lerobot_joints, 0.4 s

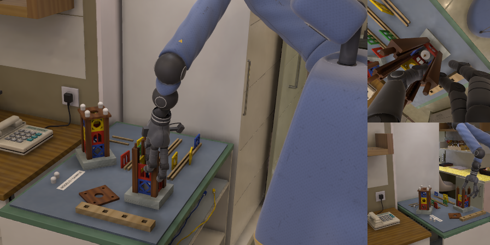R joints 121 14 -123 126 -61 -2 51, 629 -11 151, 25 -7 -97, -79 56 -24, 21, tips 0 -11 178, 15 57 178, -15 9 176. Torso joints 650. Base. Camera -287 1128 930, 53 -75 -39, -81 -58 4
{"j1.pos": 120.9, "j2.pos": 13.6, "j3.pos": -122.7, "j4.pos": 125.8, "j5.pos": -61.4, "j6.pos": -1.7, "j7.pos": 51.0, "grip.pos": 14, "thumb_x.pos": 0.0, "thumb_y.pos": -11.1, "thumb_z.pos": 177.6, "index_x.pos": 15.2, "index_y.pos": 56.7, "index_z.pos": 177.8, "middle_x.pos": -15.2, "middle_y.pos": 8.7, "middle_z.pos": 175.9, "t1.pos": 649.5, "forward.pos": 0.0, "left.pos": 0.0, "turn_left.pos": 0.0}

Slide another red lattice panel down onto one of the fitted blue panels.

{"j1.pos": 120.9, "j2.pos": 13.5, "j3.pos": -122.7, "j4.pos": 125.8, "j5.pos": -61.4, "j6.pos": -1.7, "j7.pos": 51.0, "grip.pos": 22, "thumb_x.pos": 0.0, "thumb_y.pos": -16.0, "thumb_z.pos": 177.6, "index_x.pos": 15.2, "index_y.pos": 56.9, "index_z.pos": 177.7, "middle_x.pos": -15.2, "middle_y.pos": 23.5, "middle_z.pos": 177.0, "t1.pos": 649.5, "forward.pos": 0.0, "left.pos": 0.0, "turn_left.pos": 0.0}
